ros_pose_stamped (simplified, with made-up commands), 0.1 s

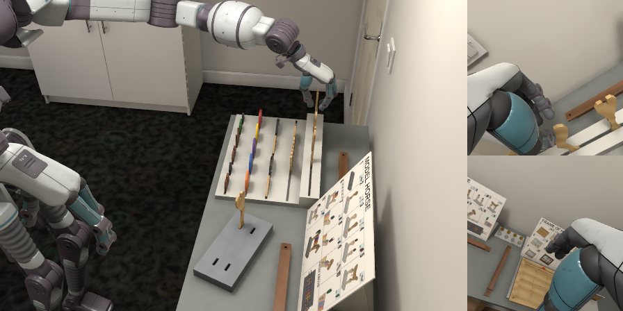R 600 -478 531, 0 0 -100, 100 0 0, 119, tips 21 -14 152, 30 130 154, 6 130 155. L 859 468 196, 3 1 -100, -99 -14 -3, 16, tips 22 -40 153, 34 -75 154, 9 -76 154. Base. Camera 1032 -919 1152, -24 72 -65, 95 30 -2
right_pose: {position: {x: 0.5997, y: -0.4785, z: 0.5314}, orientation: {x: 0.707, y: 0.708, z: 0.003, w: 0.001}}
right_gripper: {position: 0.1190}
right_thumb: {thumb_x: 0.0213, thumb_y: -0.0136, thumb_z: 0.1519}
right_index: {index_x: 0.0299, index_y: 0.1296, index_z: 0.1536}
right_middle: {middle_x: 0.0058, middle_y: 0.1303, middle_z: 0.1545}
left_pose: {position: {x: 0.8590, y: 0.4677, z: 0.1961}, orientation: {x: -0.756, y: 0.654, z: -0.011, w: 0.013}}
left_gripper: {position: 0.0156}
left_thumb: {thumb_x: 0.0215, thumb_y: -0.0396, thumb_z: 0.1526}
left_index: {index_x: 0.0340, index_y: -0.0755, index_z: 0.1544}
left_middle: {middle_x: 0.0086, middle_y: -0.0759, middle_z: 0.1540}
base: {forward: 0.0000, left: 0.0000, turn_left: 0.000}

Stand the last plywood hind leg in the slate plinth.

right_pose: {position: {x: 0.5997, y: -0.4785, z: 0.5319}, orientation: {x: 0.707, y: 0.708, z: 0.003, w: 0.001}}
right_thumb: {thumb_x: 0.0212, thumb_y: -0.0135, thumb_z: 0.1519}
right_index: {index_x: 0.0300, index_y: 0.1295, index_z: 0.1536}
left_pose: {position: {x: 0.8590, y: 0.4677, z: 0.1731}, orientation: {x: -0.756, y: 0.654, z: -0.011, w: 0.014}}
left_gripper: {position: 0.0157}
left_thumb: {thumb_x: 0.0210, thumb_y: -0.0392, thumb_z: 0.1527}
left_index: {index_x: 0.0341, index_y: -0.0755, index_z: 0.1544}
base: {forward: 0.0001, left: 0.0001, turn_left: 0.000}
